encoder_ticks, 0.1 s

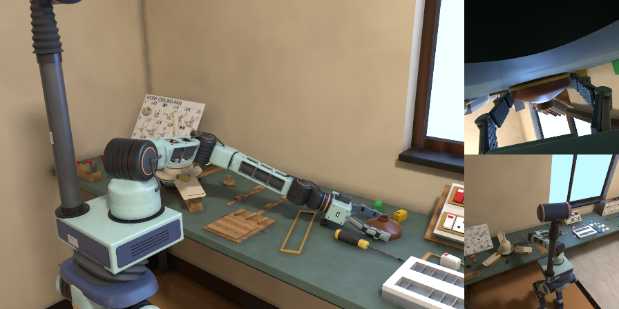R joints -22 100 -70 90 2 -11 -85, 635 -421 18, 47 -81 -36, 87 50 0, 115. Torso joints 321. Base. Camera -609 -947 689, 70 65 -31, 67 -74 -3
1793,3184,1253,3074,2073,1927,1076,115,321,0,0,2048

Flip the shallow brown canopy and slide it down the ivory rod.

1793,3184,1253,3074,2073,1927,1076,107,321,0,0,2048
